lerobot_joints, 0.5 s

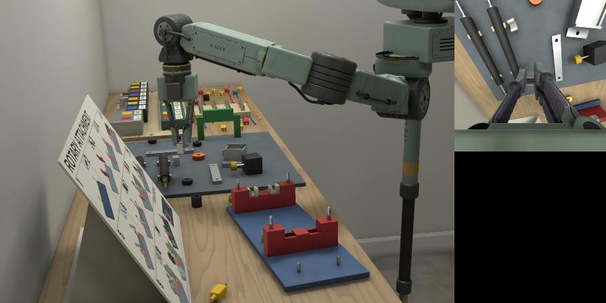R joints -39 106 77 83 76 104 67, 776 -41 103, 0 0 -100, -91 42 0, 13. Torso joints 590. Base. Camera 1058 1336 483, -26 -92 -29, -96 29 -5
{"j1.pos": -39.2, "j2.pos": 105.7, "j3.pos": 77.5, "j4.pos": 82.9, "j5.pos": 75.7, "j6.pos": 103.9, "j7.pos": 67.4, "grip.pos": 11, "t1.pos": 590.4, "forward.pos": 0.0, "left.pos": 0.0, "turn_left.pos": 0.0}

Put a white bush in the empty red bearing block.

{"j1.pos": -51.0, "j2.pos": 107.3, "j3.pos": 75.6, "j4.pos": 85.9, "j5.pos": 73.2, "j6.pos": 104.9, "j7.pos": 53.4, "grip.pos": 7, "t1.pos": 590.4, "forward.pos": 0.0, "left.pos": 0.0, "turn_left.pos": 0.0}
